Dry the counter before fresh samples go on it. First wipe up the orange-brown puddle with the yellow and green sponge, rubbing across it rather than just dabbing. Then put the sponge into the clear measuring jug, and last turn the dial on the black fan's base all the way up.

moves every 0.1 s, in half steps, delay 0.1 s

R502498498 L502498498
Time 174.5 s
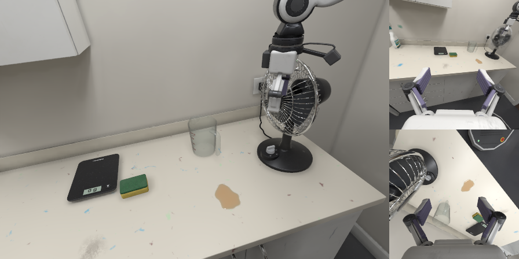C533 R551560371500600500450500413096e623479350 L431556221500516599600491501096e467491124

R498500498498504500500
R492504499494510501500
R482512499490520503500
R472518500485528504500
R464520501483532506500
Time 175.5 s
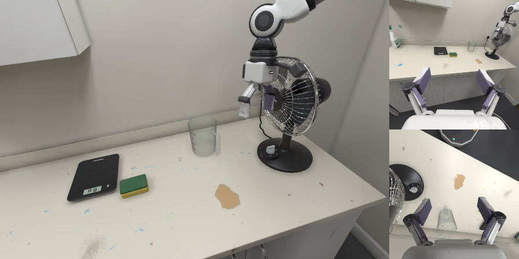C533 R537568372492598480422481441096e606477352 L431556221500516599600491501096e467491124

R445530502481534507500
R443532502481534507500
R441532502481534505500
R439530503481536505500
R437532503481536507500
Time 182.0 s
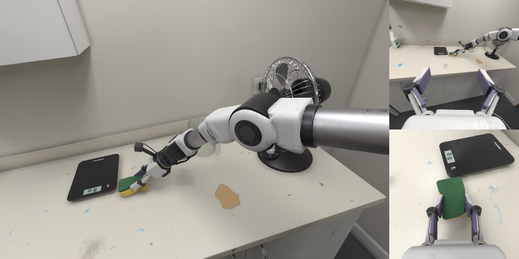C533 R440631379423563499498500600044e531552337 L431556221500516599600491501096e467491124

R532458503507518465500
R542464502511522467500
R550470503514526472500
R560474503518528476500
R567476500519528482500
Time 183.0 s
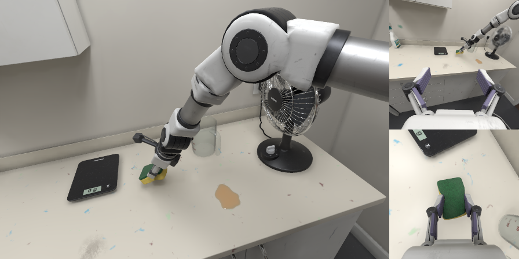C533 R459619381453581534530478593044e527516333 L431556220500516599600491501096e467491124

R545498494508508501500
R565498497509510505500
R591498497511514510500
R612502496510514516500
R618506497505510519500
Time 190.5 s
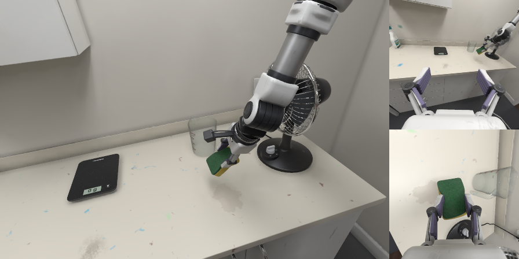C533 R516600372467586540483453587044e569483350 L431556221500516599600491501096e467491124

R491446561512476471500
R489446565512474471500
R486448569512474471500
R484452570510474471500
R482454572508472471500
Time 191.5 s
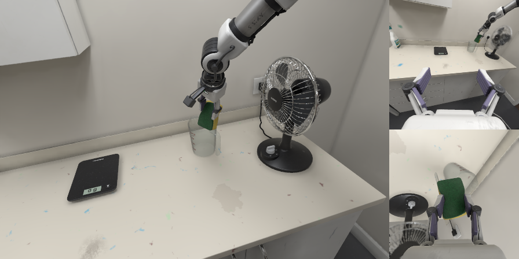C533 R507579407492591541426467559044e564481346 L431556221500516599600491501096e467491124

R479498560498468473500
R482506556498468473500
R484512552497468475500
R489514551497468475500
R493514546497468477500
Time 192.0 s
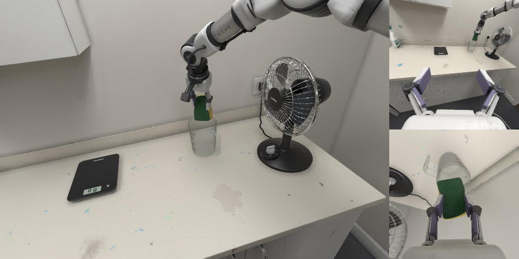C533 R501580421503593537408488537044e552496348 L431556221500516599600491501096e467491124

R497510534499474482500
R499506522500482488500
R501502510501490492500
hold
hold
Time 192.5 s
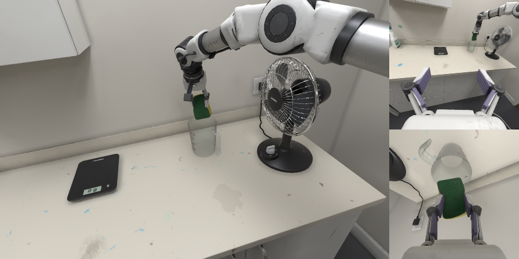C533 R500582428508593536402500521044e546511350 L431556221500516599600491501096e467491124

hold
hold
hold
hold
R505496495
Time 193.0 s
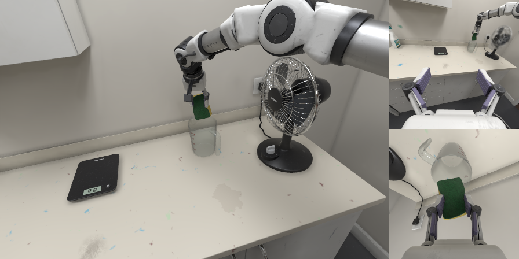C533 R500582428508593536402500521044e545512350 L431556221500516599600491501096e467491124

hold
hold
hold
hold
R505526497
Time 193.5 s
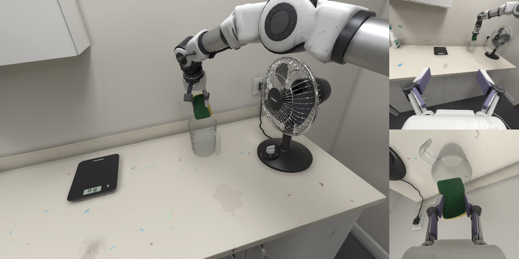C533 R500582428508593537402500521044e546511350 L431556221500516599600491501096e467491124

R505554497
R505578497
R506586499
R514588502
R519582507
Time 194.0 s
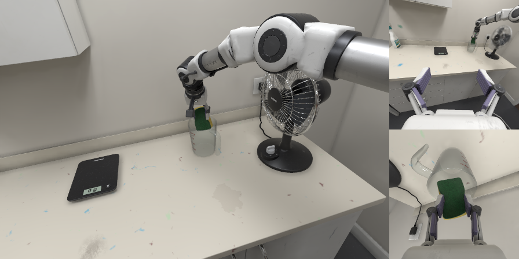C533 R500598428509593536402501521044e544519350 L431556221500516599600491501096e467491124

R517574509
R511566508
R507552505
R506538503502498502524
R504518501
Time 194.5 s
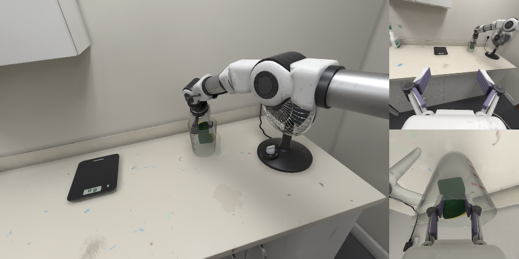C533 R502615430508593536402501521044e544536351 L431556221500516599600491501096e467491124

R505506497500500500500
hold
hold
hold
hold
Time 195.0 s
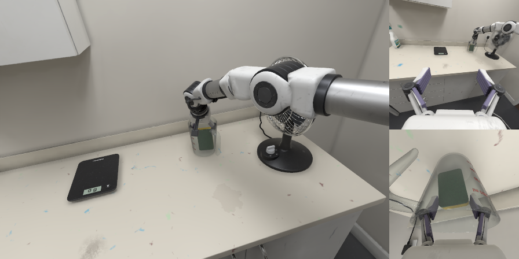C533 R502617431508593536402500521068e544541351 L431556221500516599600491501096e467491124

hold
R507496495
hold
R505496495
hold
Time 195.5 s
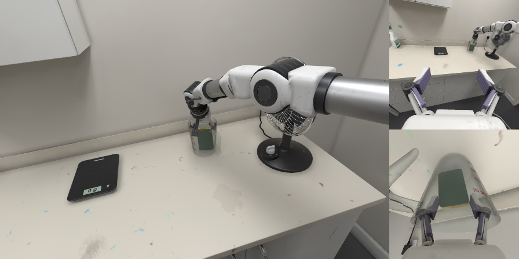C533 R502617431508593536402500521068e544540351 L431556221500516599600491501096e467491124

hold
hold
R505470491
R504442486
R502414484
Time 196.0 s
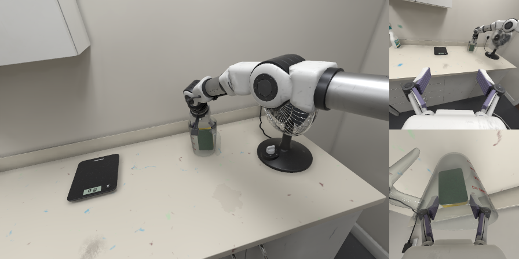C533 R502614430508593537402500521068e544537351 L431556221500516599600491501096e467491124

R504404484502502500500
R513400480507508497500
R528406474511516494496
R556432464514522490500
R581464457514524488493
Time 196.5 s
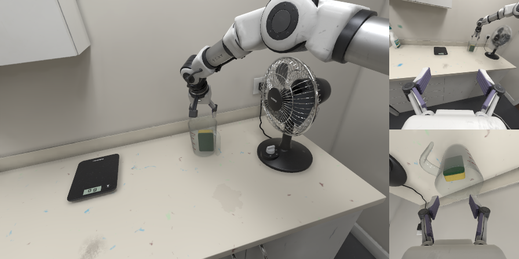C533 R505591425512590541404501527064e547511350 L431556221500516599600491501096e467491124

R598494453514524488500
R602512452514524488494
R602528452512522490500
R600538454512520490496
R596546453512518490500
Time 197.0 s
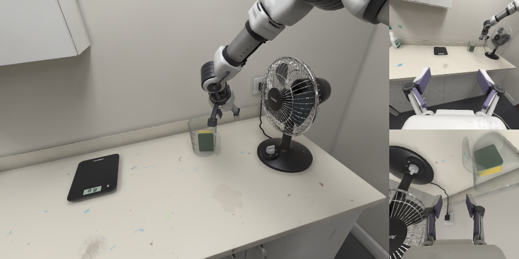C533 R528592414527583548410504544050e558494350 L431556221500516599600491501096e467491124

R589552454514518490500
R587560456513518492500
R585564460513518492500
R586566466515516494500
R585564474515514494500
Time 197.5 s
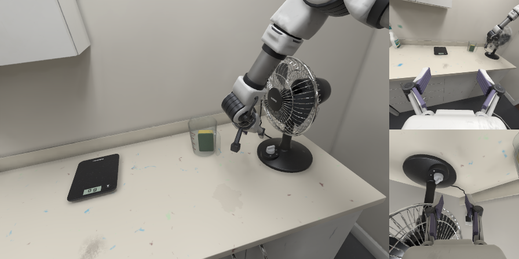C533 R549606404540575552418504557049e564497355 L431556221500516599600491501096e467491124

R576554489513512496500
R562542503510508497500
R537522507
R516506502
hold
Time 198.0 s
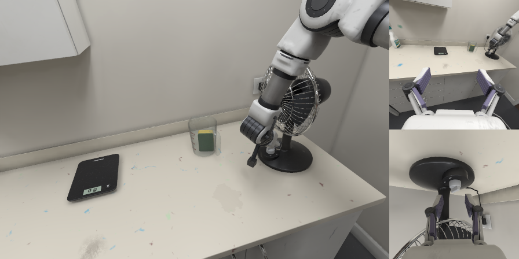C533 R564617403545570556422500563049e568507360 L431556221500516599600491501096e467491124

hold
R500498498
hold
hold
R500500502
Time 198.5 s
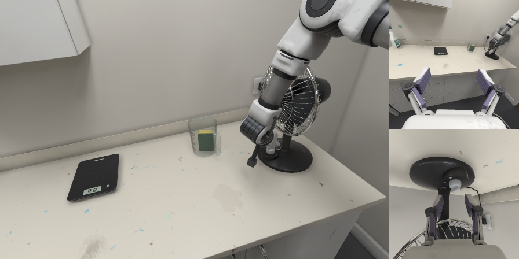C533 R563617403545570556422500563048e568507360 L431556221500516599600491501096e467491124

R500500502
hold
hold
R510520512500500500497
R519540523
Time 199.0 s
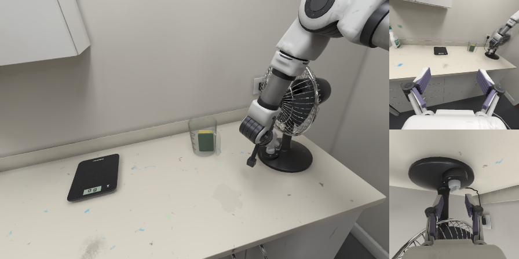C533 R563618403545570556422500563049e567507360 L431556221500516599600491501096e467491124

R523544525
R519532523
R512516512
hold
hold
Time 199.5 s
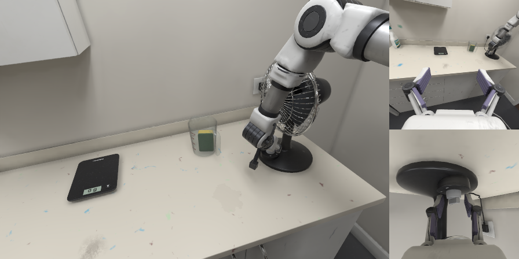C533 R567626409546570556422501563046e567515362 L431556221500516599600491501096e467491124

R502498498502500500482
hold
hold
hold
R502500498500502500500
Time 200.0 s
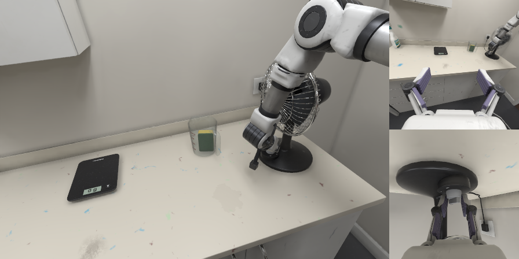C533 R567626408546569556422500563030e567515362 L431556221500516599600491501096e467491124

R502500498500514500496
R502500498500528500500
R502500498500536500500
R502500498500538500500
R502500498500540500500
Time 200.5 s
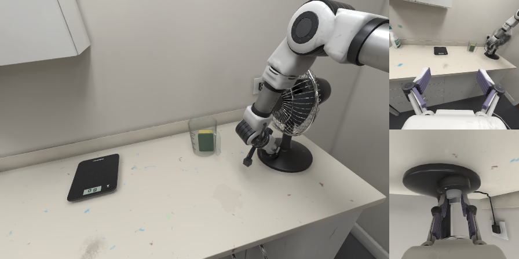C533 R567626408556569546436500577030e563516361 L431556221500516599600491501096e467491124

R502500498500542500500
R502500498500540500500
R502500498502540500500
R502500498502540500500
R502500498502540500500
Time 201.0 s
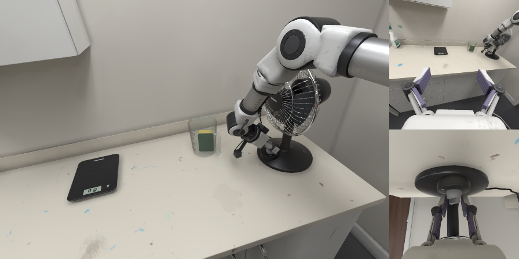C533 R567626408568569523468501595030e558522360 L431556221500516599600491501096e467491124

R502500498502540500500
R502500498502542500500
R502500498502542500500
R502500498502540500500
R502500498502540500500
